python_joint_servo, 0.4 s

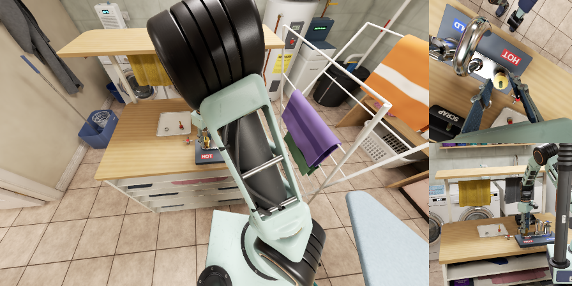R joints -60 32 -35 107 25 48 133, 427 254 90, 0 0 -100, -86 51 0, 46. Torso joints 367. Camera -7 146 646, 60 9 -80, 15 -99 0
arm.servo_j([-1.040, 0.567, -0.603, 1.867, 0.428, 0.837, 2.328])
arm.gripper.move(0.046)
torso.move(0.367)

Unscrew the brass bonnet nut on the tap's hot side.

arm.servo_j([-1.155, 0.614, -0.752, 1.871, 0.535, 0.865, 2.888])
arm.gripper.move(0.006)
